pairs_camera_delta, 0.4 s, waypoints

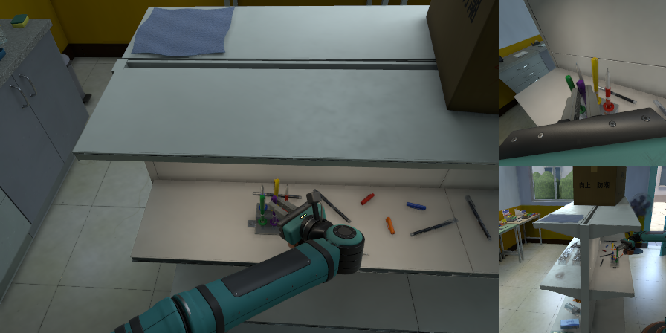R 69 97 972, -57 -35 74, 79 -48 38, 12. Base. Camera 923, -4 -67 -74

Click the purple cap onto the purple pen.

position x=-1 y=-2 z=-3 rotation rx=+0.2 ry=+0.2 rz=-0.2 grip=-12 | base forward=+0 left=+0 turn_left=+0.0
